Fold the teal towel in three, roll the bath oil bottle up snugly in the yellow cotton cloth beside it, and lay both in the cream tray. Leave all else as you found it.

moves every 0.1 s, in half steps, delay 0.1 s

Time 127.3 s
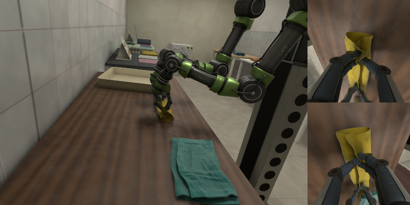C522 R522588503524596488597477508000t500495647i512506648m488504647e606546537 L525589470523596514403524497000t500507646i512497647m488496648e611546442

R495496498498504537500t500487499i500512499m500514500 L493496504498496537500t500512499i500487499m500487499
R492492496497504539500t500484499i500516499m500514499 L492494503498494539500t500516500i500483500m500482499
R486492496498506539500t500482500i500516500m500517500 L485492501498494539500t500516501i500482501m500483501
R480494496497506535500t500491500i500509500m500510500 L479494501497496535500t500508500i500490500m500491500
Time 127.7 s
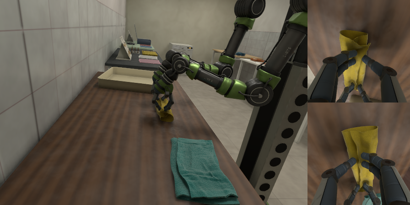C522 R520587502501599486600500505025t500478645i512520646m488519646e616549539 L522589470500599514400501494025t500522645i512480647m488479647e621549441

R473496496499504528500 L473496501497498528500
R472496497498502520500m500501500 L472496499498498520500i500499500
R472494499 L474496498
R477492500 L478494497
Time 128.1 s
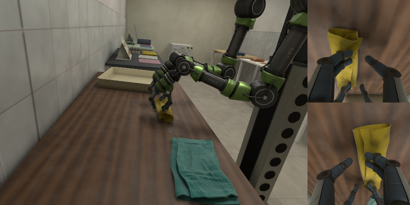C522 R515587502490598485599511504029t500476645i512522646m488522646e618549540 L517588470489599513401490493028t500524645i512478646m488478646e623549440

R485488499500500500500 L485488499500500500500
R496484499501500497500 L494482500501500497500
R510472499500500494500 L509470501500500494500
R523462499501498491500 L522460503501502489500
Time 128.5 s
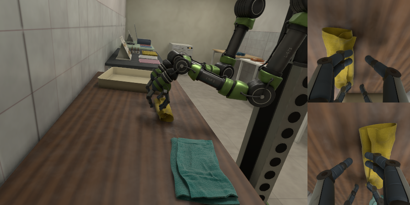C522 R514584502492599486600508504029t500476645i512522646m488522646e615549539 L516585470491599513401492493028t500524645i512478647m488478646e620549441

R540460499501498489500 L538456506501502489500
R551464499500498487500 L547458507502502489500
R549472500501498489500 L544468506501500489500
R538480500 L535476505
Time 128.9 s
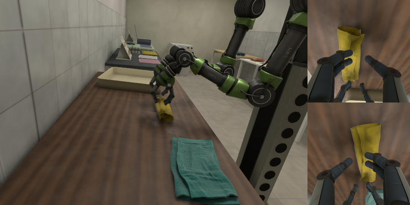C522 R522578502499599486600502505029t500476645i512522646m488522646e617549539 L523578471498599514400499493028t500524645i512478647m488478646e621549441

R523490499501500496500 L520488504
R511496501
hold
L502498499
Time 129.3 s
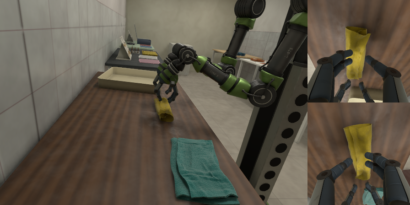C522 R524577502500599486600500505029t500476645i512522646m488522646e618549540 L525577471499599513400500493028t500524645i512478647m488478646e622549441

hold
Rt500495500i500505500m500505500 L503498501t500505500i500495500m500495500
R503502501t500487500i500513500m500513500 L504504505502502499500t500513500i500487500m500486500
R503508501t500479500i500521500m500521500 L505510513t500521500i500479500m500479500
R506520504498498501500t500476500i500524500m500525500 L506518523t500524500i500476500m500476500
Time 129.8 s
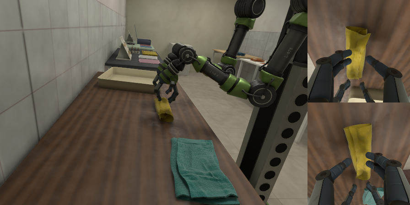C522 R524577502500599486600500505051t500465646i512533647m488533646e618549540 L525578472499599514400500494051t500535645i512467647m488467647e622549441

R506528506496498499500i500518500 L507526533504500499500i500482500m500482500
R507534508 L507532540504500501500
R507536508496500501500m500504500 L509536539504502501500
R506540506 L507540533504502501500
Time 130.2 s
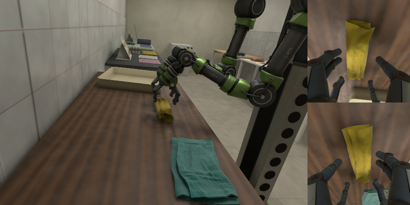C522 R524582503501599484600500506085t500449645i512550647m488550646e620550541 L526582478500599516400500494084t500552645i512450647m488450647e623549442

R506544504497500503500 L506542523503500503500
R503544503 L505544513
R504544501499500504500 L504542505502498506500
R503534501 L504534499
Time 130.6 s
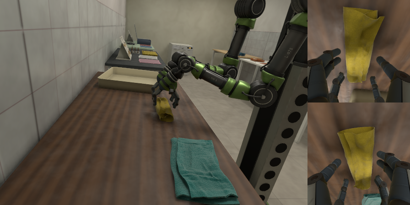C522 R525590504500598483600502506086t500448645i512551647m488551647e624550542 L527590482498598517400499494085t500552645i512449647m488449647e625550441

R502524499499502504500 L504524499
R502512499 L502512499499500503500
hold
hold
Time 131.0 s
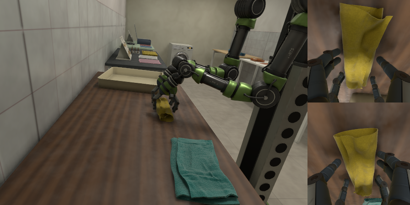C522 R525594503497598482600504505086t500448645i512551647m488551647e625550543 L527594481496598517400497494085t500552645i512449647m488449647e626550441

hold
R504498501t500504500i500496500m500496500 Lt500495500i500504500m500504500
Rt500512500i500488500m500488500 Lt500487500i500512500m500512500
R506498500t500512500m500488500 L504500501m500512500
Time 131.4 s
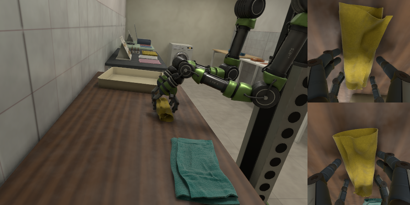C522 R525594504497598482600504505073t500455646i512544647m488545647e625550543 L527594481496598517400497494071t500544645i512456647m488456647e626550441

Rt500512500i500488500m500488500 Lt500488500i500512500m500512500
R506498500t500501500i500499500m500499500 L504500501t500498500i500501500m500501500
Rt500505500i500496500m500496500 L504498501t500494500i500504500m500504500
R507500502t500509499i500493499m500493499 Lt500491499i500507499m500507499
